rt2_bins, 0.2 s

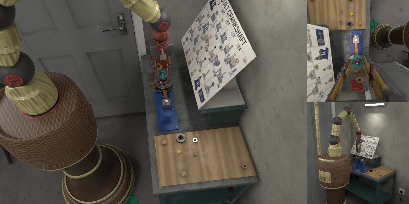R 569 -44 305, -1 0 -100, -96 28 1, 40. Base. Camera 302 -709 1096, 17 55 -82, 92 -39 -7

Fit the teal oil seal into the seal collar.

0 137 150 126 127 127 128 189 128 128 128
